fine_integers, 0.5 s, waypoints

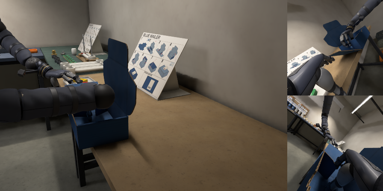R 411 -108 849, 3 58 -81, 4 81 58, 48, tips 15 -10 124, 20 47 124, 4 58 125, -12 53 119, -28 51 110. L 383 92 838, 38 -41 -83, -56 61 -56, 96, tips 15 12 123, 21 -106 124, 4 -107 125, -13 -107 121, -28 -102 104. Base. Camera 248 -892 1170, 43 84 -34, 89 -45 1
41067,-10843,84928,701,29701,9507,4807,1495,-1048,12350,2021,4719,12378,418,5800,12471,-1198,5298,11903,-2757,5101,10975,38286,9217,83818,-10210,26262,-7997,9600,1513,1207,12302,2110,-10631,12392,394,-10655,12527,-1281,-10702,12107,-2757,-10164,10370,0,0,0

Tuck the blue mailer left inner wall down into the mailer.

40919,-10687,84137,693,29620,9916,4956,1519,-1200,12347,2017,4672,12360,420,5792,12474,-1197,5281,11894,-2786,5060,10963,38210,6987,85211,-10143,26274,-7994,9600,1517,1235,12344,2104,-10713,12394,380,-10604,12529,-1274,-10692,12108,-2812,-10497,10246,8,1,-2
